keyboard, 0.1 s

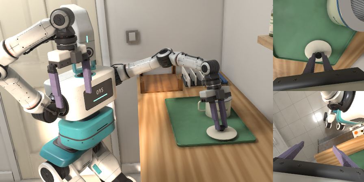R -232 354 898, 0 100 0, 54 0 84, 128. L 328 616 1108, 13 94 -31, 92 0 40, 27. Base. Camera 658, -2 36 93, 100 7 0

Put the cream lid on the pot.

L> d1 r18 w4 x27
